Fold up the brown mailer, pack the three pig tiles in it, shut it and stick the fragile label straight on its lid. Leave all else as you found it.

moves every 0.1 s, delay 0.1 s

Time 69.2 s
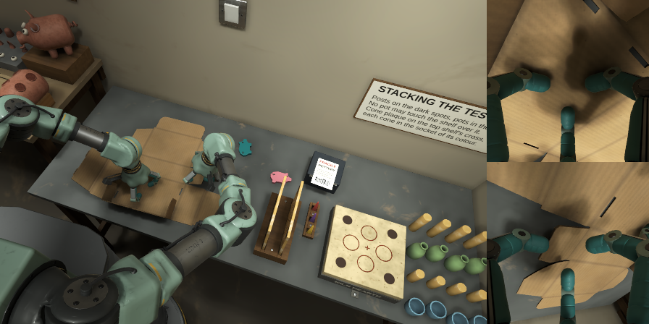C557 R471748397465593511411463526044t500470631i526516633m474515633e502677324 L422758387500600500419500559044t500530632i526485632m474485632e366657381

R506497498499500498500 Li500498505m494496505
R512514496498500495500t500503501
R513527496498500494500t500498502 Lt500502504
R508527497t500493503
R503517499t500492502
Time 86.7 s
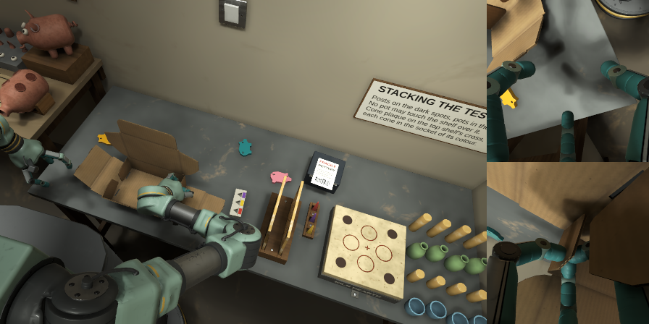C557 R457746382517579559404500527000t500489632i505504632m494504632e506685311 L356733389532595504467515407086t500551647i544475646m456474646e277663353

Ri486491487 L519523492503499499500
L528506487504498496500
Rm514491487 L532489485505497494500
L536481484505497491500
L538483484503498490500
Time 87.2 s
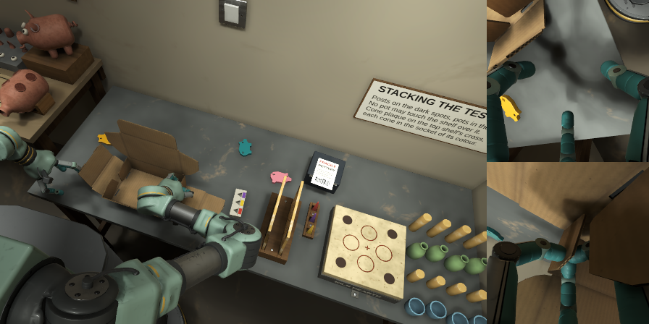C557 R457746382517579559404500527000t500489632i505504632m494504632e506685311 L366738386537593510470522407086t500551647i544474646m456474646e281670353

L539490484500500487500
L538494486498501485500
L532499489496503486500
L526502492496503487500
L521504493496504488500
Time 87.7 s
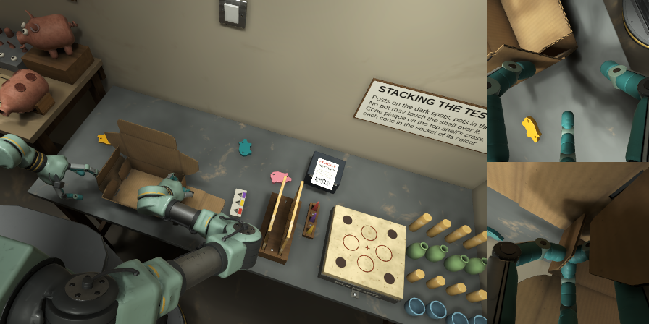C557 R458746382517579559404500527000t500489632i505504632m494504632e506685311 L384735380556582508475526407086t500551647i543475646m456474646e285677353

L519505493496504489500i502500501
L518505494495505489500i502500501
L517506494495505490500
L517506495495505490500
L516506495495505490500i502499500
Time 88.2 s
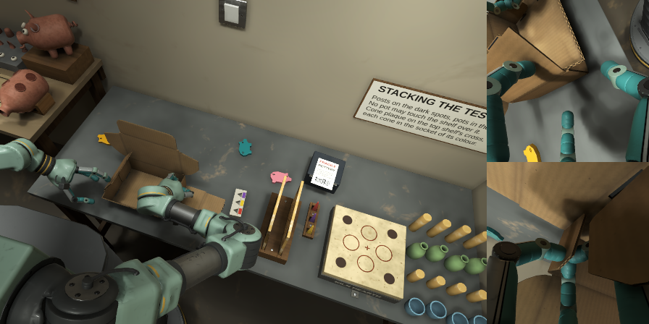C557 R458746382517579559404500527000t500489632i505504632m494504632e506685311 L393737377570571497472524407086t500551647i544475647m456474646e288682352

L515505496495506490500
L515505495495506490500
L515504495495506491500
L514505495495505491500
L511503497497497494500
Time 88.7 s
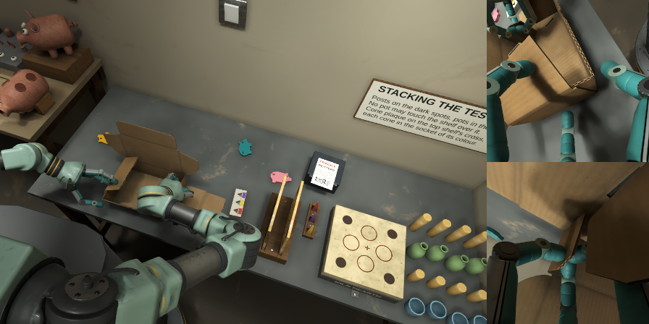C557 R458746382517579559404500527000t500489632i505504632m494504632e506685311 L399739376579560486468521408087t500551647i545474647m456474646e292686351

L508502498498489496500
L506500498500483499500i500501500
L506499499500481500500i499500500
L507499499500481500500i498500500
L508499500500482501500i497500500
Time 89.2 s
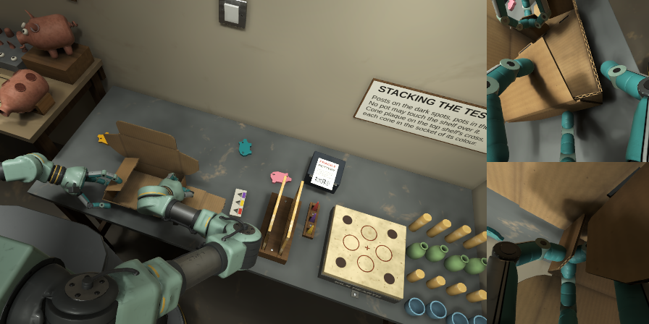C557 R458746382517579559404500527000t500489632i505504632m494504632e506685311 L403740376583556501488521403088t500551647i547475647m455474646e292690347

L508499500500483502500
L507499502499482503500i497500500
L508499503498482505500i497499500
L508499504497482506500i497499500m501501501
L508499505496483508500i497499500
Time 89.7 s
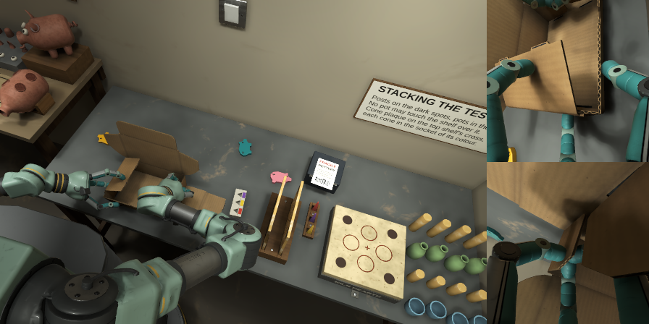C557 R458746382517579559404500528000t500489632i505504632m494504632e506685311 L406740377578559523514519403088t500552647i546474646m454474646e295699337

L507500505495485510500t500497499i494502500m505503500
L505500504497492513500t500494499i492505499m509505499
L503500502499499515500t500494499i492505500
L501500501501505516500t500495500
L500501500500507516500i495502500
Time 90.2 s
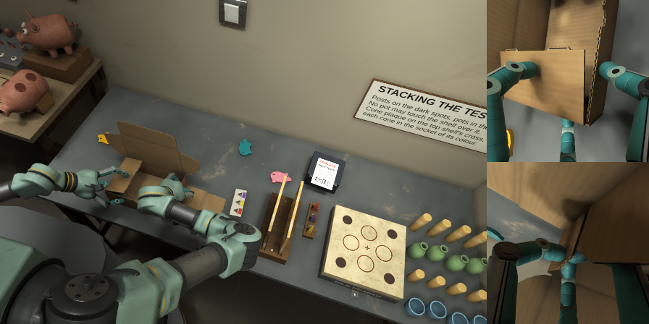C557 R458746382517579559404500528000t500489632i505504632m494504632e506685311 L407741379562572530525518405080t500549646i541477646m458476646e305706336

L499501500499507513500
L499502500498507510500t500493500i494505500m507504500
L499502500497506509500t500492499i493506499
L500501500497505508500i493507499
L501501500498505508500m504503499
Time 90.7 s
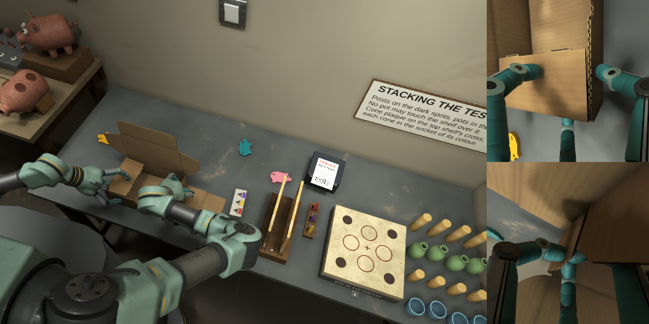C557 R458746382517579559404500528000t500489632i505504632m494504632e506685311 L407742379550584521511519402069t500543646i537480646m464479646e311702346

L501502500498505508500i496503500m504503499
L500503500498504508500t500496500m504504499
L500503500498504506500
L500503500499504505500
L500503500499504505500
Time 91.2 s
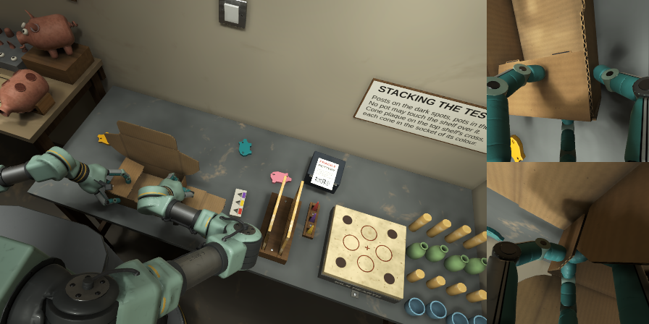C557 R458746382517579559404500528000t500489632i505504632m494504632e506685311 L406743380543589516502516401064t500542646i534481646m465480646e314700351

L500504500499503505500
L500503499500503505500
L499503499500503506500t500495499i497503498m503502499
L499504499500503507500
L499504499500503506500t500496499
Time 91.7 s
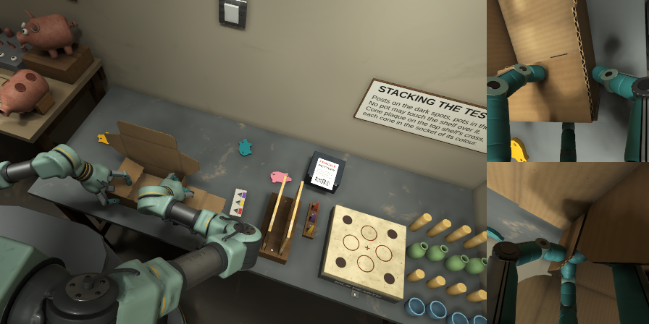C557 R458746382517579559404500528000t500489632i505504632m494504632e506685311 L406745379535593513496516401061t500540646i534483645m467482645e318699355

L499504499500503505500
L499504499500504504500t500497499m502502499
L499504500500504503500
L498503500500504503500
L498503499500504503500t500498499i498501499
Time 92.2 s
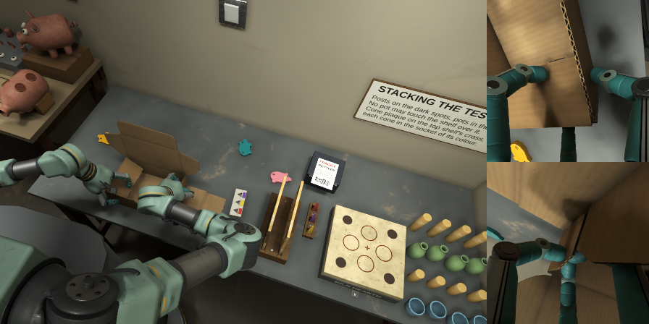C557 R458746382517579559404500528000t500489632i505504632m494504632e506685311 L406747379530595511489515402058t500538645i533483644m468483644e320698356

L497502499500504504500
L497502499500504504500m501500500
L497501499501503504500i498501499m502500499
L497501499501503503500m503500499
L497500498501503503500t500499499m502500499
